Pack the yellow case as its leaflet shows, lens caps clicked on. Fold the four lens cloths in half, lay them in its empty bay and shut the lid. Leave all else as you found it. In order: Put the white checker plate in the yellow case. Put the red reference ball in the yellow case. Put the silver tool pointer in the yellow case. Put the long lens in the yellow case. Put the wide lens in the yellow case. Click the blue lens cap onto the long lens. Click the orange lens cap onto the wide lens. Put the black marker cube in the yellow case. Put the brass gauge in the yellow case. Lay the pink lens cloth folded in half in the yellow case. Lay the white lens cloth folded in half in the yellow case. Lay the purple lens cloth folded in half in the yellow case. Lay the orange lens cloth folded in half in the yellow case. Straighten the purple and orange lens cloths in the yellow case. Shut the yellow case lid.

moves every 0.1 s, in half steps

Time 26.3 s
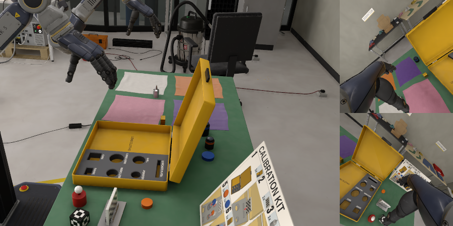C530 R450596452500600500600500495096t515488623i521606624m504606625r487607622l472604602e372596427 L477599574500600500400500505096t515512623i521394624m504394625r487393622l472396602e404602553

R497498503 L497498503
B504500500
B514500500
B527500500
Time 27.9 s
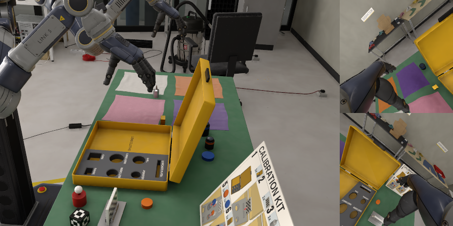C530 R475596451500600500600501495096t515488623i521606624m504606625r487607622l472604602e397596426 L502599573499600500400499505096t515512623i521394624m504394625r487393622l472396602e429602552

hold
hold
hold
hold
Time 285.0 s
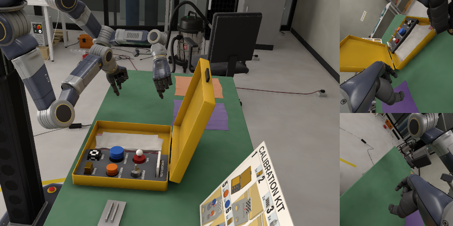C530 R451662573526597501505497600027t514518624i515576626m507544574r490540566l478539559e413640479 L498662570526597497506502600028t515483624i515424625m506456574r490460566l479461559e426625637

R498500496 L498500496e504494504
hold
R498500496
hold
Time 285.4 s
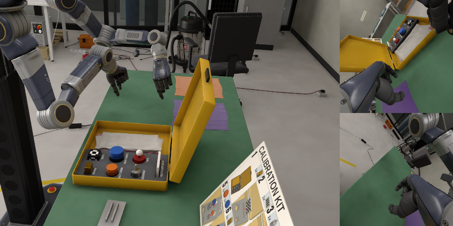C530 R451662572526597501505497600027t514518624i515576626m507544574r490540566l478539559e413640479 L499662570526597497506502600028t515483624i515424625m506456574r490460566l479461559e426625638

hold
hold
B506503500
B516508500
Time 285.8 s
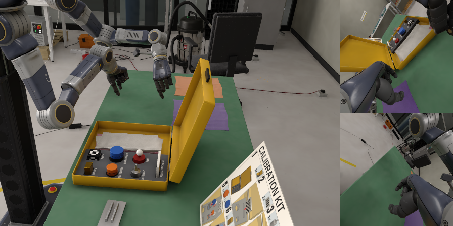C530 R452662573526597502505497600027t514518624i515576626m507544574r490540566l478539559e414640479 L499662570526596497506502600028t515483624i515424625m506456574r490460566l479461559e427625638

B527514500
B536519500
B543522500
B549525500
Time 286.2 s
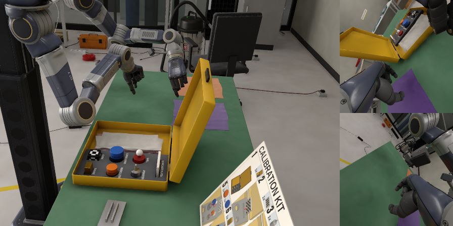C530 R471662580526597501505497600027t514518624i515576626m507544574r490540566l478539559e429640485 L518662578526597497506502600028t515483624i515424625m506456574r490460566l479461559e443624644

B552527500
B551526499
B548525499
B544523500
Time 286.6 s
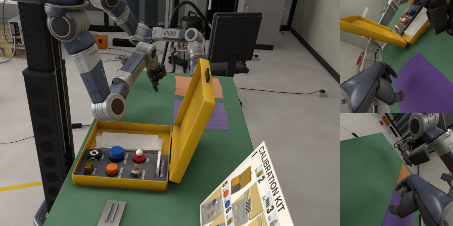C530 R494662589526597501505497600027t514518624i515576626m507544574r490540566l478539559e453640495 L541662587525597497506502600028t515483624i515424625m506456574r490460566l479461559e466625654

B537519500
B528514500
B518509500
hold
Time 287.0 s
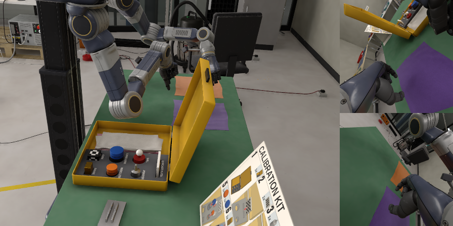C530 R506662594525597501505497600027t514518624i515576626m507544574r490540566l478539559e466641500 L553662591525597497506502600028t515483624i515424625m506456574r490460566l479461559e480625659

hold
hold
hold
hold
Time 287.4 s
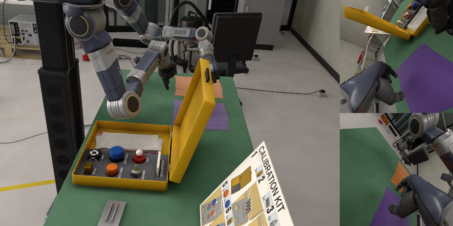C530 R504662593526597501505497600027t514518624i515576626m507544574r490540566l478539559e466640500 L551662591526597497506502600028t515483624i515424625m506456574r490460566l479461559e480625659

hold
R500500500
hold
hold
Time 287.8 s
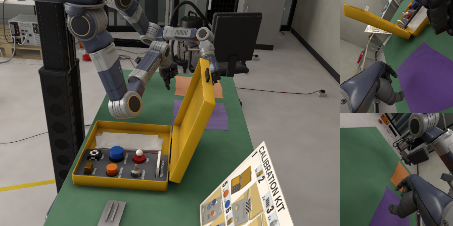C530 R505662594526597501505497600027t514518624i515576626m507544574r490540566l478539559e467640500 L552662591526597497506502600028t515483624i515424625m506456574r490460566l479461559e480625659

hold
R503504497 L504504496
R511510494i500499499 L508508491t500498500i500502500
R519518488 L517516485t500499500i500501500
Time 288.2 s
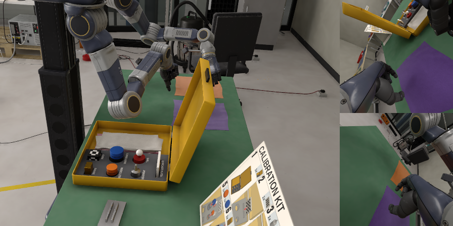C530 R506663593526597501505497600027t514518624i515576625m507544574r490540566l478539559e466640500 L553663590526597497506502600027t515482624i515424625m506456574r490460566l479461559e481624658

R526524484t501501500i500499500 L525524479i500501500
R532532481t501505500i501495500m500500499 L532530472t500499500
R536536479t500502500i500498500m500500501 L536536471t500500501
R538540481t500506499i500495499m499500500 L535540472t500495499i500505499
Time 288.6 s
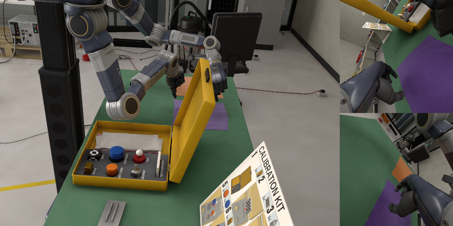C530 R514671589526597501505497600022t515521624i515572625m507544574r490540566l478539559e465641498 L561671584525597497506502600025t515481625i515425625m506456574r490460566l479461559e487624653

R536542482t500499500i500501500m500500501 L533542474t500498500i500502500
R529548484 L528546477t500495499i500504499
R519550488 L519548482t500501500i500499500
R510548493i499501500 L510548490
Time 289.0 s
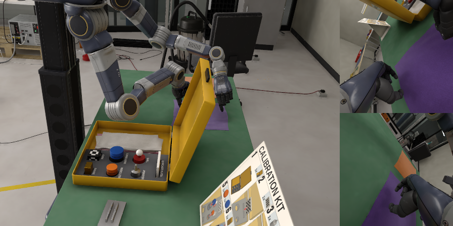C530 R520682586526597501505497600023t515520624i516573625m507544574r490540566l478539559e464641497 L567682580525597497506502600021t515478624i515428625m506456574r490460566l479461559e492624645

R503544497 L501544496
R497532500 L497532500e503502491
R497518500499500499500 L497518500
R499510499 L499510501
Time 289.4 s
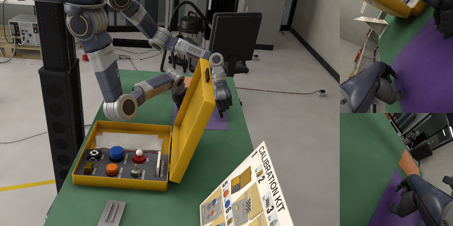C530 R521688586526597501505498600023t515520624i515573625m507544574r490540566l478539559e463641498 L567688580526597497506502600022t515479624i515427625m506456574r490460566l479461559e493625643

R499508499 L499510499
R497506500 L499508499
R497506500 L497504497
L496502499
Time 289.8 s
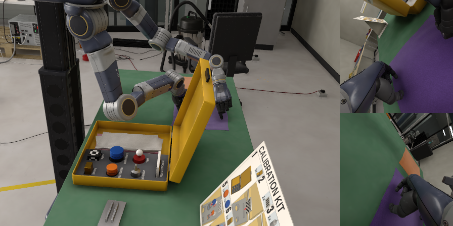C530 R521690586526597501505498600023t515520624i515573625m507544574r490540566l478539559e462642498 L567690580526597497506502600023t515479624i515427625m506456574r490460566l479461559e493626642

R497502497 L497502500
R499502499
hold
hold
Rt501502500i500498500 Lt501499501i500502501
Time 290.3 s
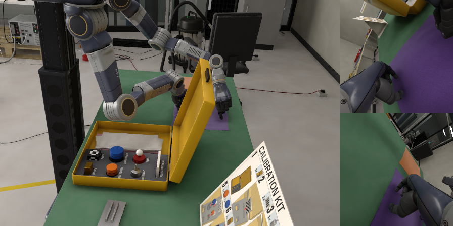C530 R521690586526597501505498600023t514520624i515573625m507544574r490540566l478539559e462642498 L567690580526597497506502600022t514479624i515427625m506456574r490460566l479461559e493626642

Rt501506500i501495500m500500499 Lt501495500i500505500
Rt502514498i502487498m500500497r500500497l500501498 Lt501486497i501513497m500500497r500500497l500500498
Rt503524494i503479494l501500497 Lt501499500i499500500m500500501r500499500l500501500
Rt500499500i499504501m500500501r500500501l501500501 Li499496501m500500501r500500501l500500501
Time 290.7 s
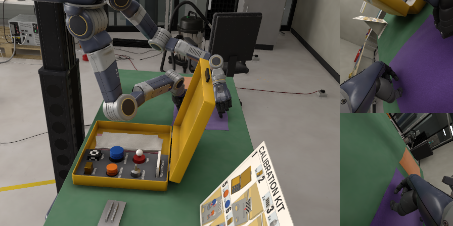C530 R521690586526597500505498600004t516533622i517559623m507544572r490540563l479539557e462642498 L567691580526597497506502600011t515472623i516435624m507456572r490460565l479461558e493626642

Rt499489502r500500502l500500502 Lt500507501l500500501
Rt499486503r500500502l500500502 Lt500507501i500498500
Rt499491502i499505501r500500501 Lt500507502
Rt500495501i499500500 Lt500503501i500502500
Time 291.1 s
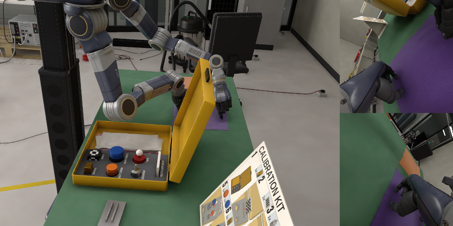C530 R521690586526597501505498600017t515525624i515571626m507544574r490540566l479539559e462642498 L567690580526597497506502600018t515475624i515429625m507456574r490460566l478461560e493626642

Ri500499500 Lt501497500i501506499m500500499r500500499
Rt501499501i500498500 Lt501491498i501511498m500500497r500500497l501500497
Rt501505500i501494499r500500499 Lt502485496i502515496m500500497
Rt502511498i502489497m500500497r500500497l500500498 Lt502484496i502513496m500500497r500500497
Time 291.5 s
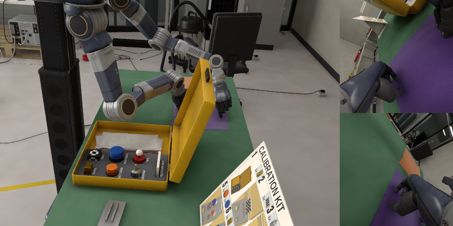C530 R520690586526597501505498600016t514525624i515568625m507544574r490540566l479539559e462642498 L567691580526597497506502600005t515468623i516441623m507456571r490460564l479461557e493626642

Rt502517496i502485496l501500497 Lt500506502i499492502m500500502r500500502l500500502
Rt501500500i499503501m499500501r500500501l500500501 Lr500500502l500500502
Rt500496501i499506502l500500502 Lt499510503i498491503m500500503r500500502
Rt499491502 Lt499507502i499498501r500500501l500500501
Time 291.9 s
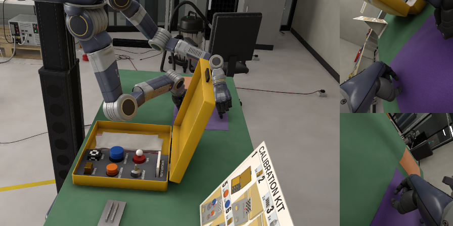C530 R521690586526597501505498600006t515533623i516563625m506544574r490540565l479539559e462642498 L567690580526597497506502600009t515469624i516434625m507456573r490460565l479461559e493626642

Ri499502501 Lt500502501i500502500
Rt500504500i500494499m500500499r500500499l500500499 Lt500497500i500504499
Rt501512497i501487496m500500497r500500497l501500497 Lt501492498i501508498m500500498r500499498l500500498
Rt502516496i503484495 Lt501489497i501509497m500500497r500500497l501500497
